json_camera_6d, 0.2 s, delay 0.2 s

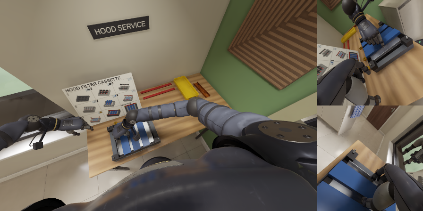R -224 201 671, -3 51 86, -92 32 -22, 25, tips 15 19 124, 15 73 126, 7 45 63, -10 43 56, -22 42 51. L -433 155 622, 0 53 85, -93 32 -20, 40, tips 15 -9 124, 15 -84 126, 6 -44 74, -10 -40 66, -21 -39 60. Base. Head -18 58. Camera 747, 0 -53 -85
{"right": {"position": [-0.224, 0.201, 0.671], "rotation": [0.388, 0.800, -0.458, -0.921, 0.321, -0.220], "gripper": 0.025, "thumb": [0.015, 0.019, 0.124], "index": [0.015, 0.073, 0.126], "middle": [0.007, 0.045, 0.063], "ring": [-0.010, 0.043, 0.056], "little": [-0.022, 0.042, 0.051]}, "left": {"position": [-0.433, 0.155, 0.622], "rotation": [0.380, 0.786, -0.489, -0.925, 0.322, -0.200], "gripper": 0.040, "thumb": [0.015, -0.009, 0.124], "index": [0.015, -0.084, 0.126], "middle": [0.006, -0.044, 0.074], "ring": [-0.010, -0.040, 0.066], "little": [-0.021, -0.039, 0.060]}, "base": [0.000, 0.000, 0.000], "head": [-0.315, 1.013]}

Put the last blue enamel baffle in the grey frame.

{"right": {"position": [-0.224, 0.205, 0.679], "rotation": [0.387, 0.782, -0.489, -0.922, 0.320, -0.218], "gripper": 0.010, "thumb": [0.016, 0.031, 0.122], "index": [0.016, 0.060, 0.123], "middle": [0.007, 0.045, 0.063], "ring": [-0.010, 0.043, 0.056], "little": [-0.021, 0.041, 0.051]}, "left": {"position": [-0.433, 0.155, 0.622], "rotation": [0.380, 0.786, -0.489, -0.925, 0.322, -0.201], "gripper": 0.039, "thumb": [0.015, -0.009, 0.124], "index": [0.015, -0.084, 0.126], "middle": [0.006, -0.044, 0.073], "ring": [-0.010, -0.040, 0.066], "little": [-0.021, -0.039, 0.060]}, "base": [0.000, 0.000, 0.000], "head": [-0.318, 1.011]}
